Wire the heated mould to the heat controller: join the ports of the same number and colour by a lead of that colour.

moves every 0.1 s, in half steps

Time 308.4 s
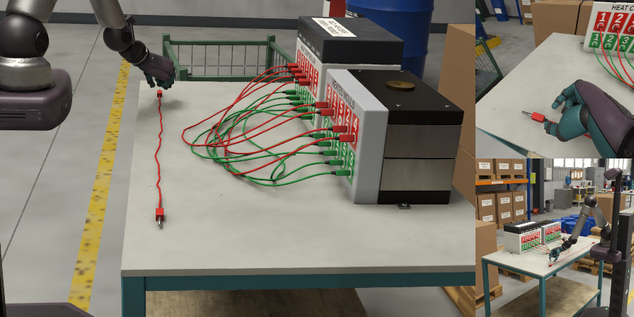C521 R447635746493582557599500512015t515526625i515568625m506543574r490541566l478539559e396514690

R497522529
R495532537500502500500
R495536537
R497536526
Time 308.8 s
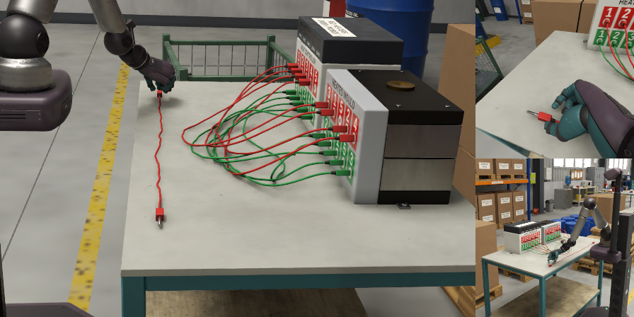C521 R446640751493582557599500512015t515526625i515568625m506543574r490541566l478539559e395518696

R497534516
R498522506
hold
hold
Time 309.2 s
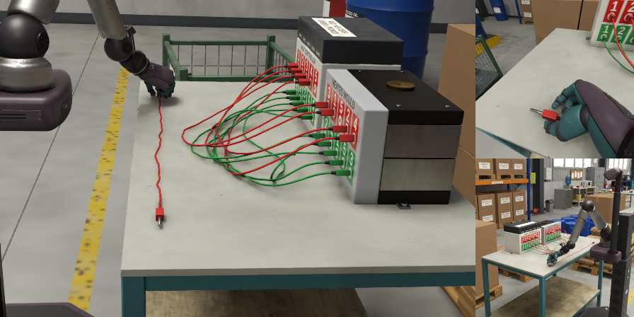C521 R446644753494582557599500511014t516526625i515568625m506543574r490541566l478539559e396521700

Rt499500500
R498504499
hold
Rt499505500i500495500
hold
Rt499505500
Rt498505500i500495500
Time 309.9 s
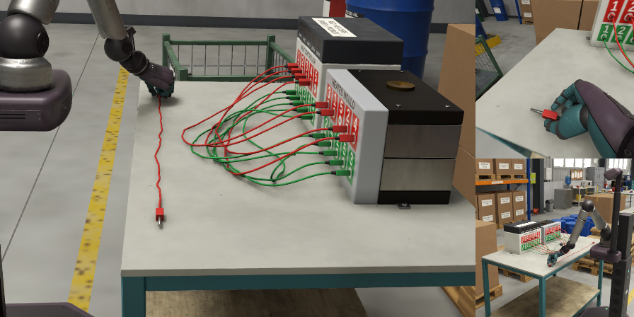C521 R446644754494582557599500511009t517530625i515564625m506543574r490541566l478539559e396522700

Rt498505500i500495500
Rt498506500i500495500
Rt498507499i500494500
Rt498504499i500497500
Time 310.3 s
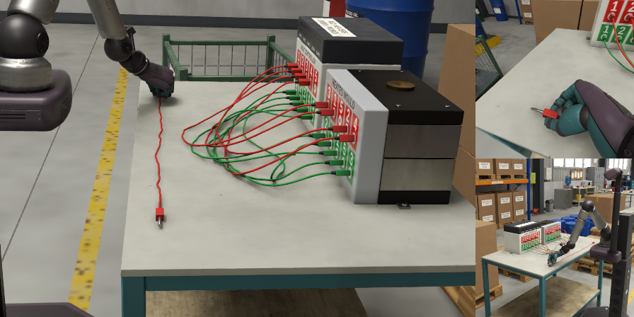C521 R446644754494582558599500511004t517533625i515560626m506543574r490541566l478539559e396522700

Rt499511496i502489496m500500499r500500499l500500499
Rt501521492i504481492m500500497r500500497l501500497
Rt502527489i505475488
Rm500500497r500500497
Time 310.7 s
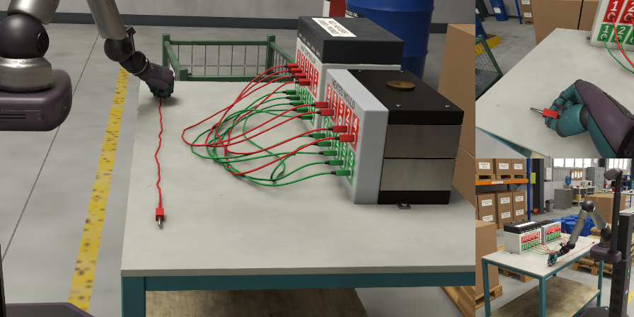C521 R446644754494582557599500511002t517535625i517559626m506544572r490541564l479539557e396522700

Rt501526489m500500497r500500497l501501498
Rm500500497l501501498
Rm500500497r500500497l500500498
Rm500500497r500500497l500500498
hold
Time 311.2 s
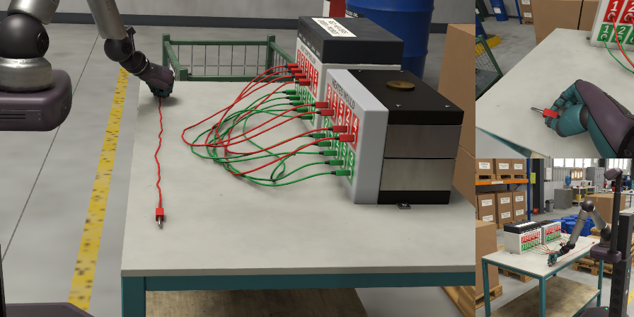C521 R446644754494582557599500511001t517535625i516558625m506544567r490540560l479540554e396522700

Rm500500497r500501497l500501498
R500498497
R504478493499502502500
R510452485499508502500m500501498r499501499l500501499
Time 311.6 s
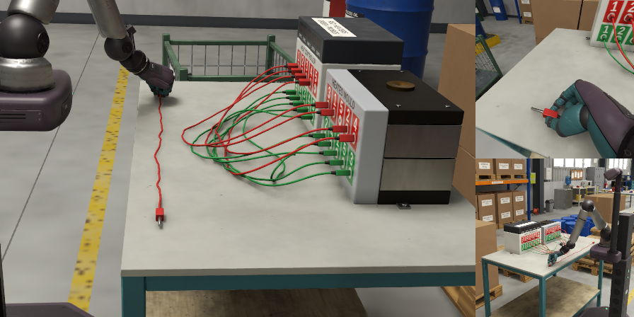C521 R446642753494582557599500511001t517535624i516559625m506544565r490541557l479541552e396521700

R530432465500520503500t500519493i503482493m500501498r499501499l500501499
R548426443502532504500t500512496i502489496
R560428428504540508500i502488496r500501499
R566430422504544511500
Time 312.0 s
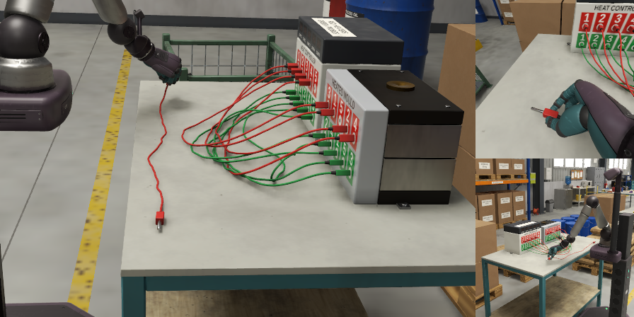C521 R455631745501581558600503493002t516535624i516560626m507545563r490542556l478542551e391514691

R566434422504544517500
R566436425505544519500t500513496i502486495
R566438427505542522500t500512497i502487496
R564440426505542522500
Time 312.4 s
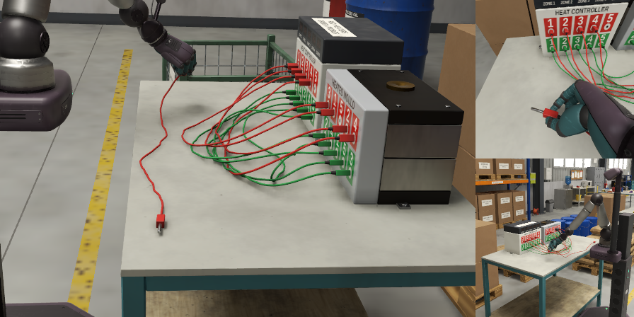C521 R466620732507580559594515469003t516534625i516559626m507545563r490543556l478542551e386509684

R564444426505542522500t501512496
R566448425505542522500e476504513
R567452423505542519500e492508519
R570458420505544519500e504512524
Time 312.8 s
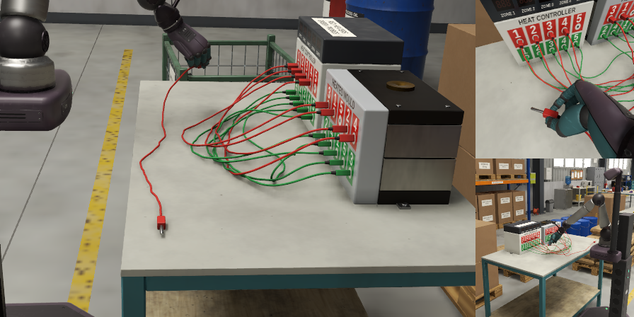C521 R478612720511580559581527448003t516535624i516559626m507545563r490543556l478542551e381509685

R573464415503544515500e510520535
R576470415501546511500e519528542
R579476412499546507500e527534552
R580482408496548505500
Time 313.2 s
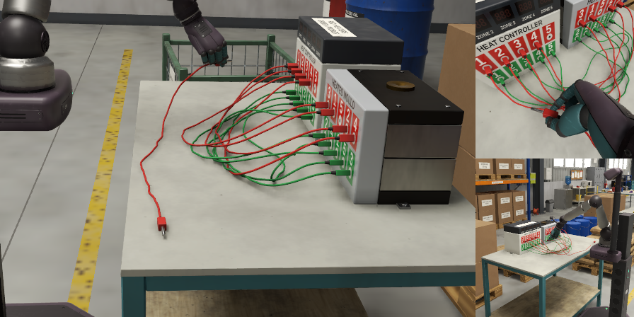C521 R491607707521580556563533429003t516535624i516559626m507545563r490543556l478542551e384513691

R580492408494548500500
R580498408491546495500
R579504409489546491500
R580508411489546488500
